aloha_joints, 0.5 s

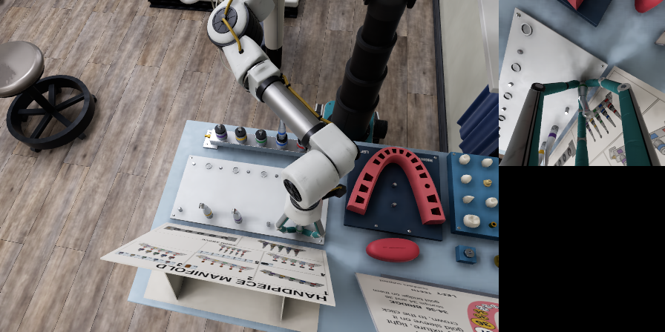R joints 61 26 -73 78 63 -88 47, 647 -141 22, 0 0 -100, 100 2 0, 15, tips 0 -12 199, 13 8 199, -13 7 199. Torso joints 490. Base. Camera 905 -146 868, -42 -17 -89, -22 97 -8
[1.058, 0.453, -1.269, 1.365, 1.107, -1.530, 0.827, 0.09, 0.000, -0.012, 0.199, 0.013, 0.008, 0.199, -0.013, 0.007, 0.199, 0.490, 0.000, 0.000, 0.000]

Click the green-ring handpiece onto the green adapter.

[1.088, 0.477, -1.242, 1.428, 1.132, -1.593, 0.851, 0.00, 0.000, -0.008, 0.198, 0.006, 0.003, 0.196, -0.007, 0.004, 0.197, 0.490, 0.000, 0.000, 0.000]
